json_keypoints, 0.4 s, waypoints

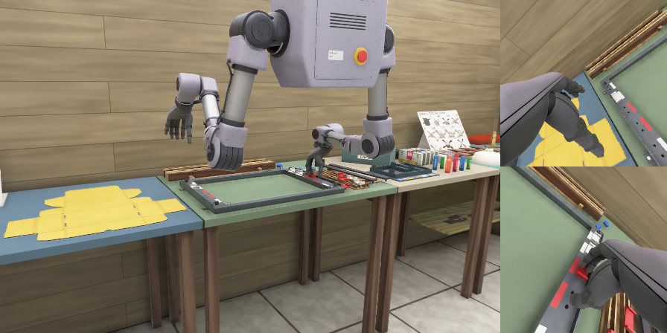R 446 -321 49, -6 0 -100, 100 0 -6, 53, tips 15 12 124, 24 81 125, 5 81 125, -11 40 66, -27 38 59. L 430 300 255, 0 0 -100, -100 0 0, 96, tips 15 12 123, 26 -105 124, 5 -106 125, -16 -106 122, -40 -102 103. Base. Camera -905 716 462, 87 -45 -22, -46 -89 0
{"right": {"points": [453.7, -321.2, 168.7, 409.4, -321.5, 51.3, 482.4, -321.2, 46.6], "thumb": [15.0, 12.4, 124.4], "index": [23.5, 80.6, 125.4], "middle": [5.0, 80.6, 125.3], "ring": [-11.3, 40.2, 65.5], "little": [-27.1, 37.8, 59.1]}, "left": {"points": [429.8, 300.3, 375.5, 371.8, 300.3, 255.5, 487.8, 300.3, 255.5], "thumb": [15.0, 12.0, 123.1], "index": [25.9, -105.4, 124.4], "middle": [5.0, -106.2, 125.3], "ring": [-16.1, -106.4, 121.7], "little": [-39.7, -102.0, 103.2]}, "base": [0.0, 0.0, 0.000]}

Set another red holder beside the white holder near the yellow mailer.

{"right": {"points": [448.6, -319.6, 145.7, 404.4, -319.9, 28.4, 476.9, -319.6, 23.5], "thumb": [14.9, 12.2, 124.4], "index": [23.9, 81.4, 125.4], "middle": [5.0, 81.3, 125.4], "ring": [-11.3, 40.1, 66.2], "little": [-27.3, 37.8, 59.2]}, "left": {"points": [429.9, 300.2, 375.5, 371.9, 300.2, 255.5, 487.9, 300.2, 255.5], "thumb": [15.0, 11.9, 123.1]}, "base": [0.0, 0.2, 0.000]}
